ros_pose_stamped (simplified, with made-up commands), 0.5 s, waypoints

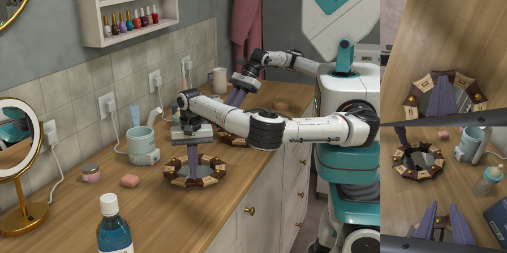R 470 -130 134, 45 46 -77, 71 -70 0, 29. L 536 222 58, 0 0 -100, 96 27 0, 0. Base. Camera 276 1338 715, 21 -90 -39, -98 -21 -5
right_pose: {position: {x: 0.4697, y: -0.1296, z: 0.1338}, orientation: {x: -0.867, y: -0.363, z: -0.316, w: 0.131}}
right_gripper: {position: 0.0286}
left_pose: {position: {x: 0.5355, y: 0.2220, z: 0.0576}, orientation: {x: -0.605, y: -0.796, z: 0.002, w: 0.000}}
left_gripper: {position: 0.0000}
base: {forward: 0.0000, left: 0.0000, turn_left: 0.000}

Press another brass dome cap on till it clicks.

right_pose: {position: {x: 0.4697, y: -0.1296, z: 0.1333}, orientation: {x: -0.867, y: -0.363, z: -0.316, w: 0.131}}
left_pose: {position: {x: 0.5350, y: 0.2222, z: 0.0308}, orientation: {x: -0.605, y: -0.796, z: 0.000, w: -0.001}}
